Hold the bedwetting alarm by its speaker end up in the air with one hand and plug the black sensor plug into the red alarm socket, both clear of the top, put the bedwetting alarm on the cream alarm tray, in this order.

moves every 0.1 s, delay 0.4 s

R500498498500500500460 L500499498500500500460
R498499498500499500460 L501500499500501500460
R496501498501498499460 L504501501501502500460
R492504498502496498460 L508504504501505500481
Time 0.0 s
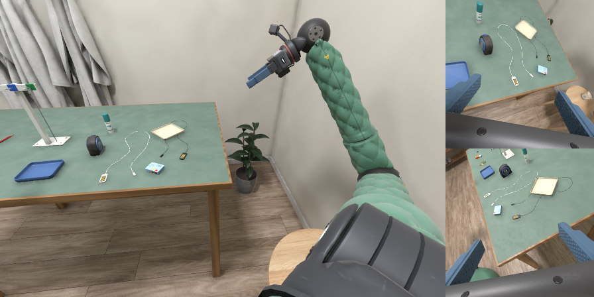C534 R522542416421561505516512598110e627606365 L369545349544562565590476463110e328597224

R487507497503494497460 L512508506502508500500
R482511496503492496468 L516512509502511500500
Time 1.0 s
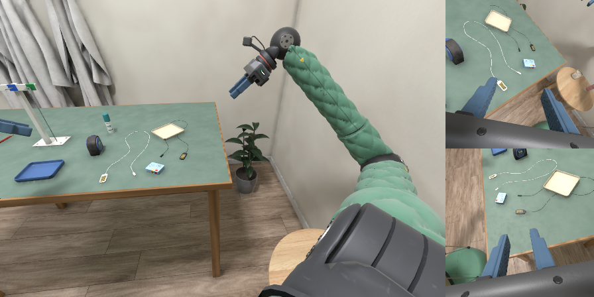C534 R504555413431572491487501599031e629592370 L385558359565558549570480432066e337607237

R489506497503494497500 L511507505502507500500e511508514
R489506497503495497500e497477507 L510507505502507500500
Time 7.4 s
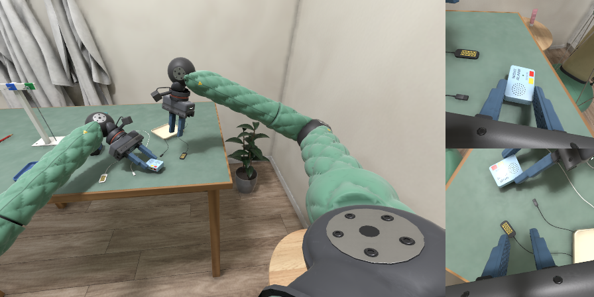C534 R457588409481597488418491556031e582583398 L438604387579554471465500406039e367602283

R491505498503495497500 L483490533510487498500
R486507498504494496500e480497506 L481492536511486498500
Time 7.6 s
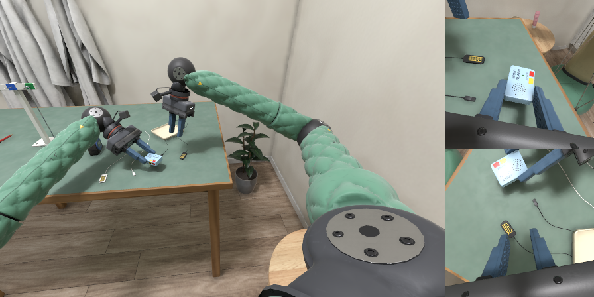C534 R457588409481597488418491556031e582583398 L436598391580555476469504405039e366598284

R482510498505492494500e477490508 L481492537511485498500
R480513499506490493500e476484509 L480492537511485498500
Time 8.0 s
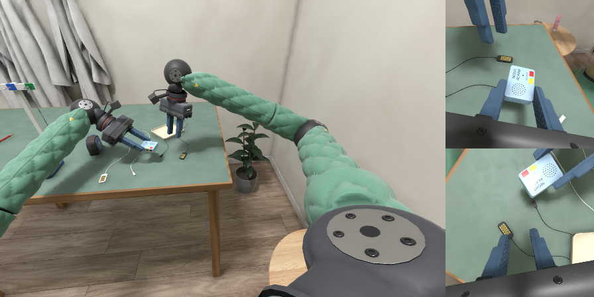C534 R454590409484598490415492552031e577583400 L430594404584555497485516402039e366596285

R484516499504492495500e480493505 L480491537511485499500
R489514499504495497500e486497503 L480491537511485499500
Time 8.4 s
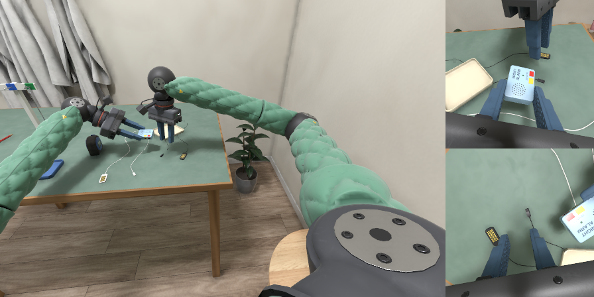C534 R447596409494600496409496540031e570578403 L423592418584551518503530405039e367596286

R499504499e496505500 L487494523508490499500
L490495514505493499500
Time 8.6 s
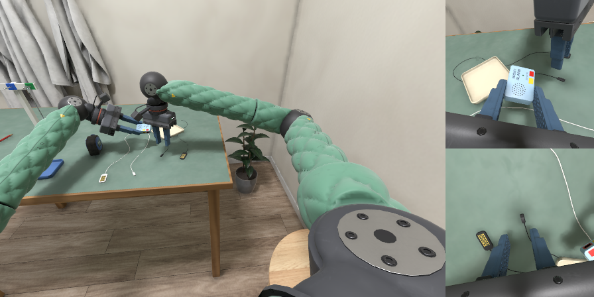C534 R443600409498600498406499535031e566575404 L418590426582548531513537408039e368595287

L495495508503496499500
L497497503
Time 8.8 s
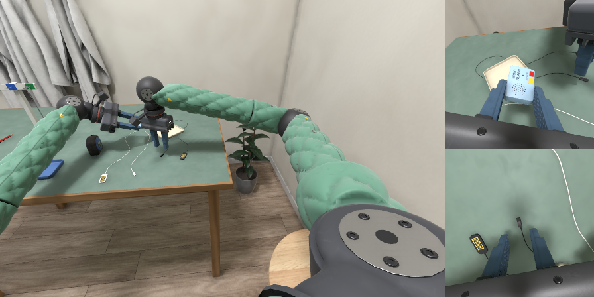C534 R442603409500600500405500533031e565575404 L414589434579545542522543413039e369595288

hold
R499498499
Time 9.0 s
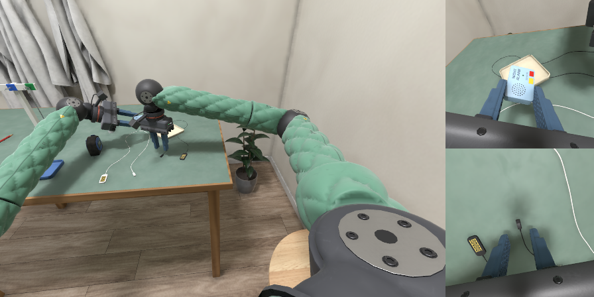C534 R441605409500600500405500532031e564576404 L411588440576541550529548417039e370596289

hold
hold
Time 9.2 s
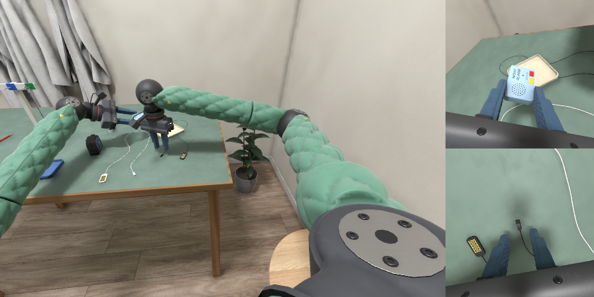C535 R441605409500600500405500532031e564576404 L410587442575539554532549419039e371596289

hold
R501501498500500500490
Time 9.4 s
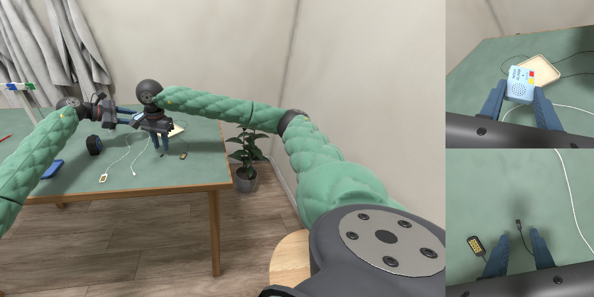C534 R441604409500600500405500532031e564576404 L410587442575539554532550419039e371596289

R501504499
R500508499
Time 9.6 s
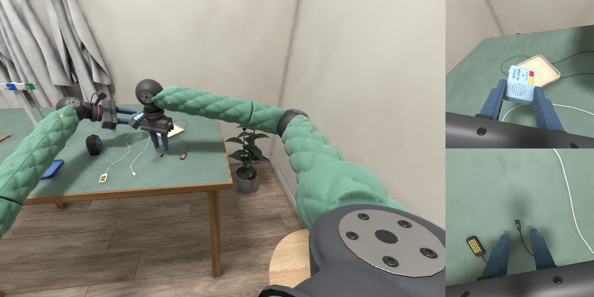C534 R441604409500600500405500532031e564576404 L410587442575539554532550419039e371596289

R500511499
R500511499500499500500
R501510499
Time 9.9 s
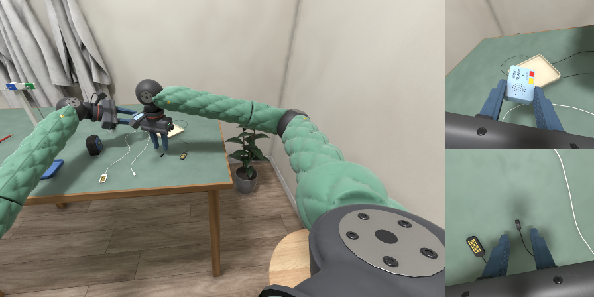C534 R441605409500600500405500532020e565576404 L410587442575539554532550419039e371596289

R501506499500500500500
R500503498
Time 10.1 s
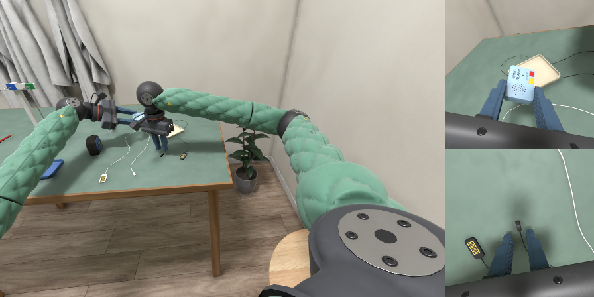C534 R441607410500600500405500532021e565577404 L410587442575539554532550419039e371596289

hold
hold
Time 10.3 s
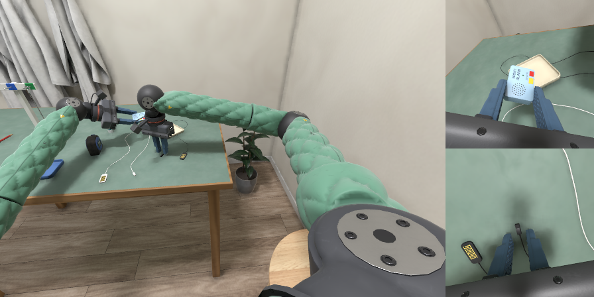C534 R441610410500600500405500532021e565578404 L410587442575539554532550419039e371596289

R500499499500500500480
hold
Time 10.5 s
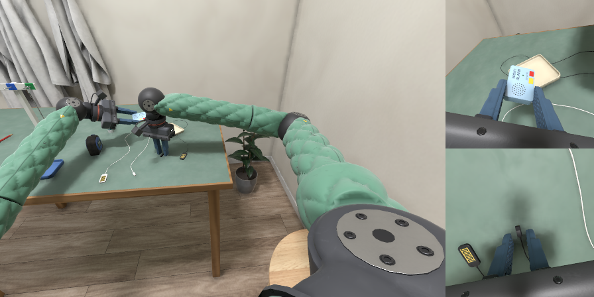C534 R442612410500600500405500532021e565578403 L410587442575539554532550419039e371596289

R500499499
hold
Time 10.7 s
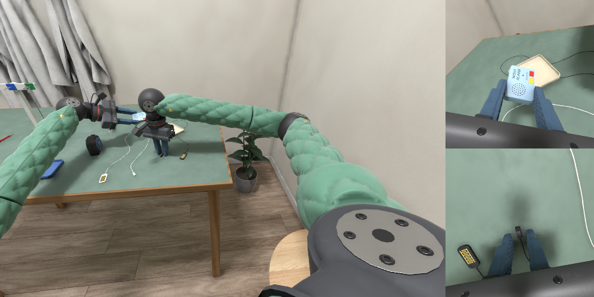C534 R441612410500600500405500532021e565578403 L410587442575539554532550419039e371596289

hold
hold
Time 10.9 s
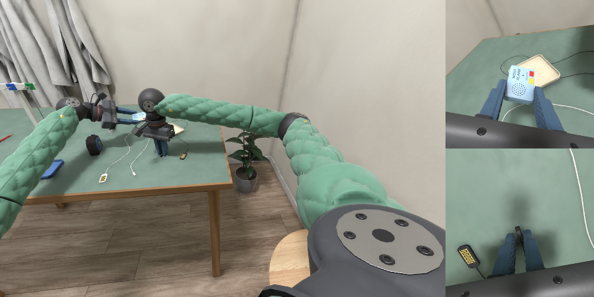C534 R441612410500600500405500532006e565578403 L410587442575539554532550419039e371596289

R500495499
R500491499
R499485499500501500500
R499481499500502500500
R499479499500505501500
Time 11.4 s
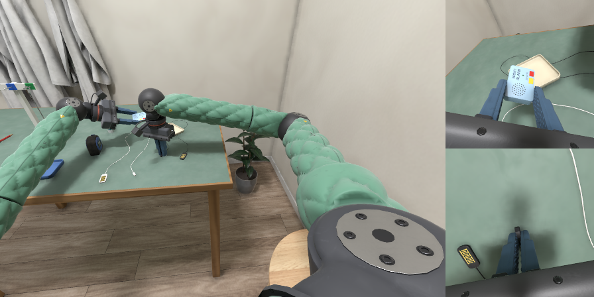C534 R441612410500600500405500532006e565578403 L410587442575539554532550419039e371596290

R497481500500508503500
R496487502501513504500
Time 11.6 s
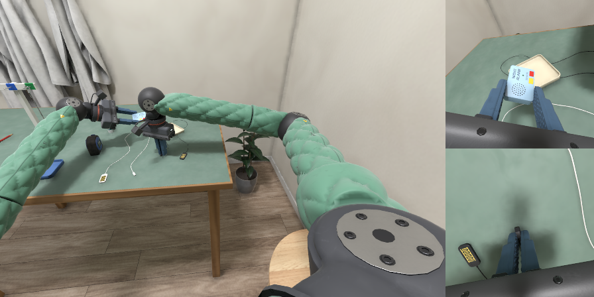C534 R441610410500600500405500532006e565577404 L410587442575539554532550419039e371596289

R495492503501516504500
R494496503501517505500
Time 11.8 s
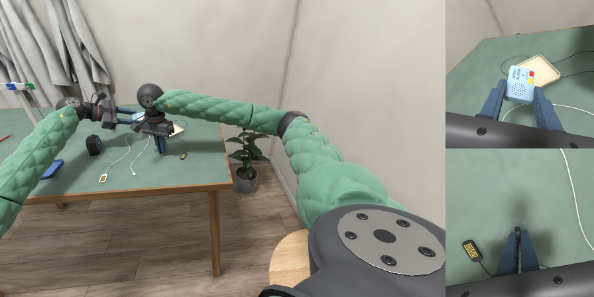C534 R441607410500600500406500533006e565577404 L410587442575539554532550419039e371596289

R494497503501517505500
R494497503501517505500
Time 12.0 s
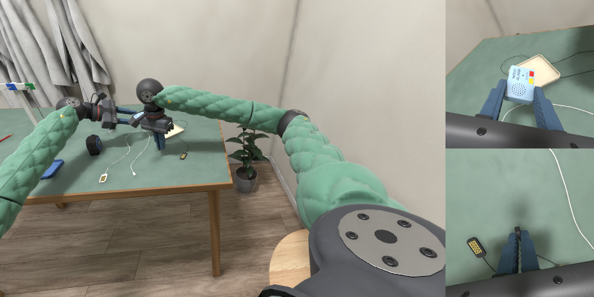C534 R441603410498600500408498538006e565576404 L410587442575539554532550419039e371596289

R494497503501518505500
R494497503501518506500
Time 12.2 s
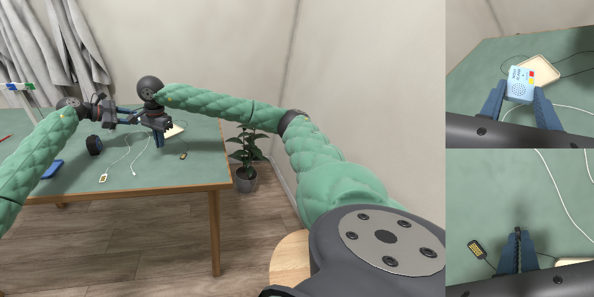C534 R439602411494600501415495552006e565576404 L410587442575539554532550419039e371596289

R494497503501518505500
R494497503501518505500
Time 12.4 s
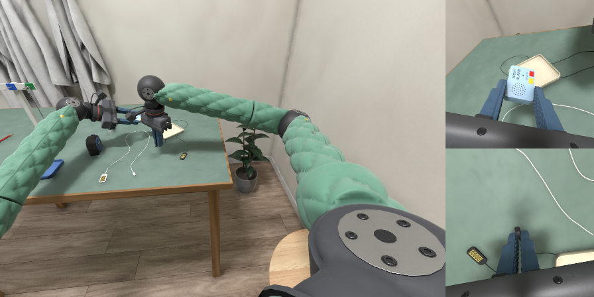C534 R438602412492600502420492559006e565576404 L410587442575539554532550419039e371596289

R494497503501518505500
R495497504502517505500
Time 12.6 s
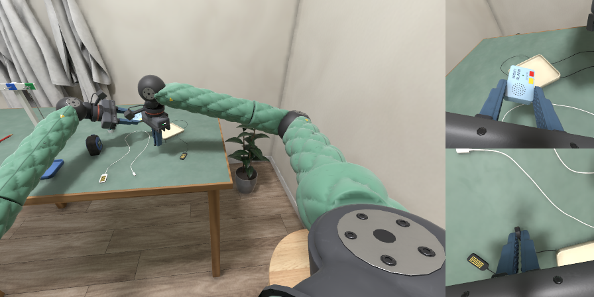C534 R437601413488599505432488572006e566577403 L410587442575539554532550419039e371596289

R495497504501518505500
R495498504501518505500
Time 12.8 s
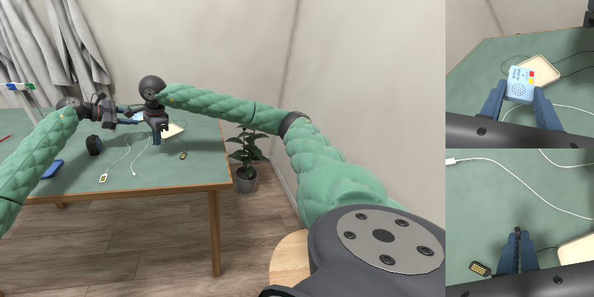C534 R435601414485599507442485580006e566578403 L410587442575539554532550419039e371596289

R494498504501519505500
R494497504501518505500
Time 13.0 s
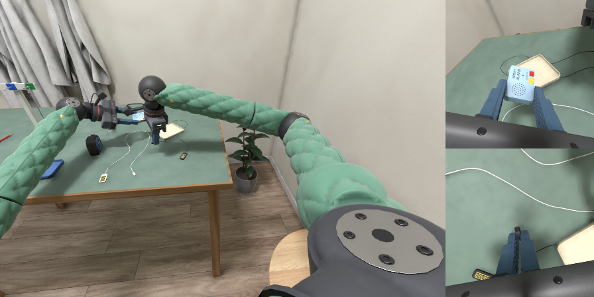C534 R435601415483598509451483585006e566578403 L410587442575539554532550419039e371596289

R495496503501517505500
R495497503501517505500
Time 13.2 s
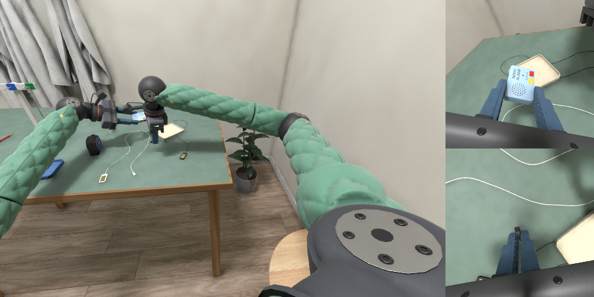C534 R433600416480597513466481592006e566579403 L410587442575539554532550419039e371596289

R495497504502518505500
R495497504502518505500e493502501
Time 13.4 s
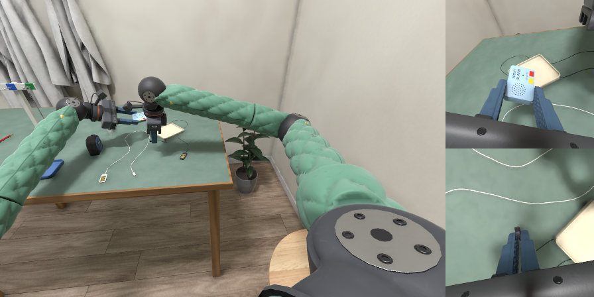C534 R432601417479597516477479595006e565580403 L410587442575539554532550419039e371596289

R495497503501518505500e493502501
R495496504501518505500e491506500
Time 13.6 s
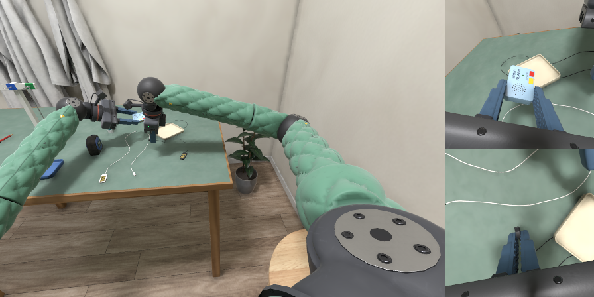C534 R431600418478596519490478597006e565580403 L410587442575539554532550419039e371596289

R495497504501517505500e490509499
R496497503501517505500e490506500
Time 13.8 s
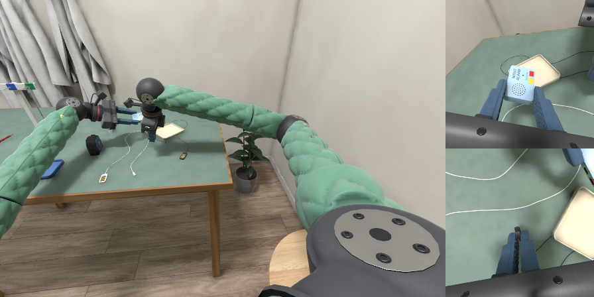C534 R430600419477594524507477597006e564581403 L410587442575539554532550419039e371596289

R496497504501518505500
R496497504501519505500
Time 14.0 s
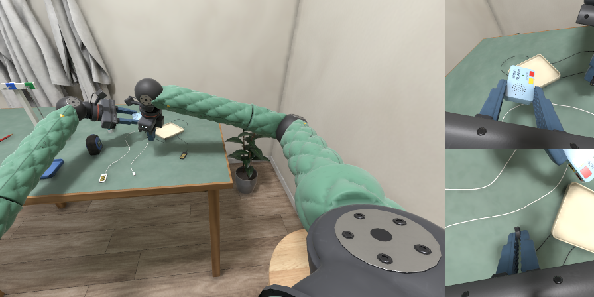C534 R429599420477593527521477595006e563581403 L410587442575539554532550419039e371595289

R495497504501519505500
R495497503502518505500
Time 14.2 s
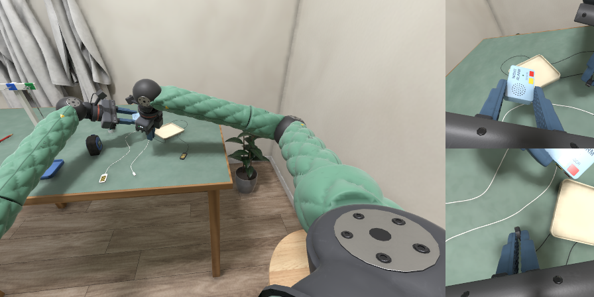C534 R428600422477592531534478591006e561582403 L410587442575539554532550419039e371596289

R496497503502517505500
R497497504501517505500
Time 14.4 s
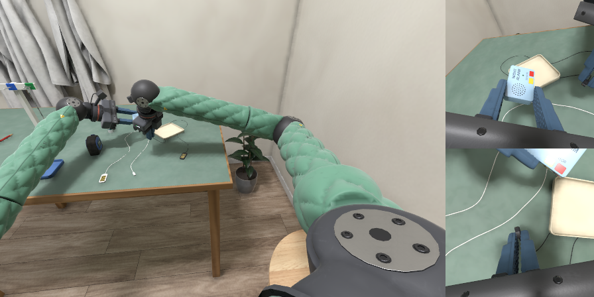C534 R427599423478591534546479586006e560582403 L410587442575539554532550419039e371596289

R496497504501518505500
R496497503501518505500
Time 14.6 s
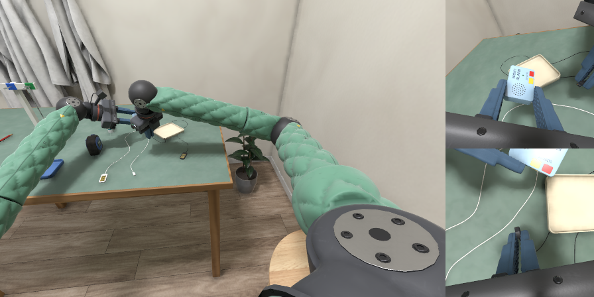C534 R426599424480591537556480580006e558583403 L410587442575539554532550419039e371596289

R496497503501519505500
R496496504501517505500
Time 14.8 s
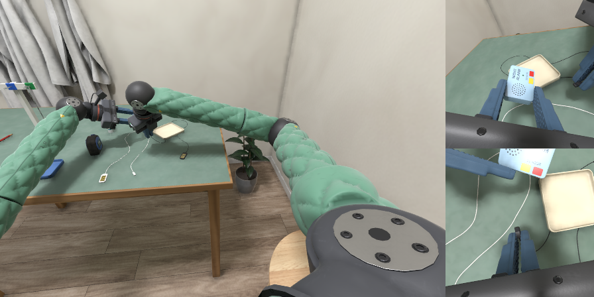C534 R425598425482589541569482570006e556584403 L410587442575539554532550419039e371596289

R496496505501515504500
R496494507501512503500
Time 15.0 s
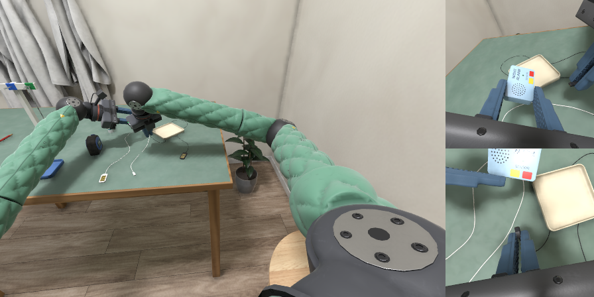C534 R424598426484588544578484560006e553586403 L410587442575539554532550419039e371596289

R494492510501510503500
R493490512501506502500
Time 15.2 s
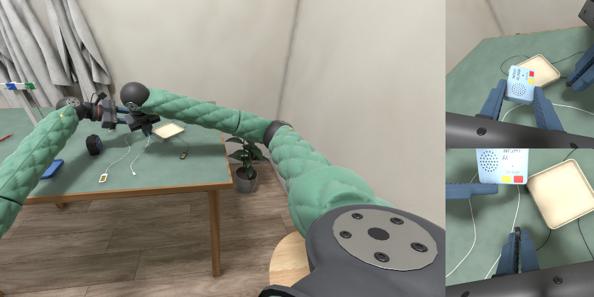C534 R424598427486588546585487552006e552586403 L410587442575539554532550419039e371596289

R495489513
R496490510500501500500
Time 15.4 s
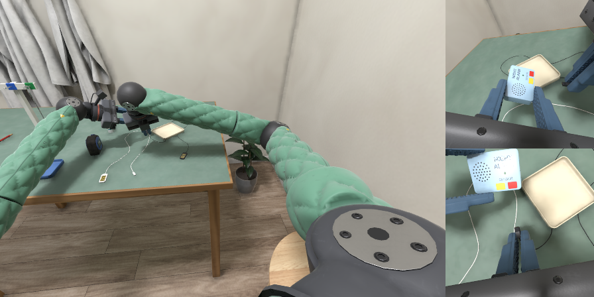C534 R423598428489587548590489542006e549587403 L410587442575539554532550419039e371596289

R497493507
R498495504
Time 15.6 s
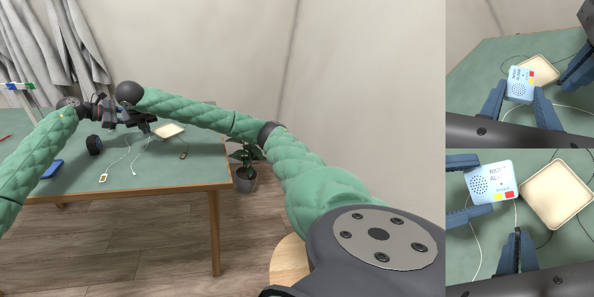C534 R422596430490587549593491535006e547587403 L410587442575539554532550419039e371596289

R499496502
R499497500
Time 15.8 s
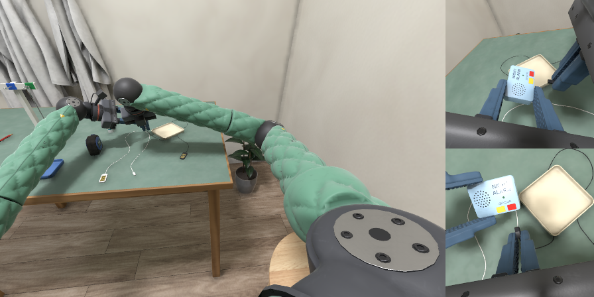C534 R421594434491587549594491533006e545585404 L410587442575539554532550419039e371596289

hold
hold
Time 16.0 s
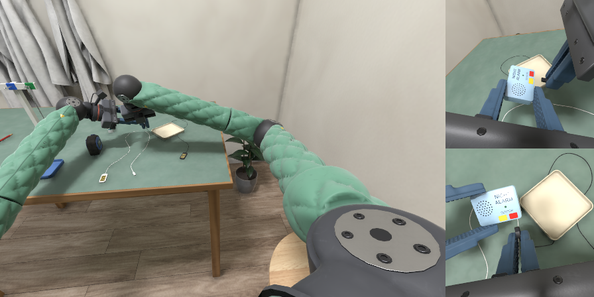C534 R420593435491587549594491532006e544585404 L410587442575539554532550419039e371596289

hold
R500497499501500500500
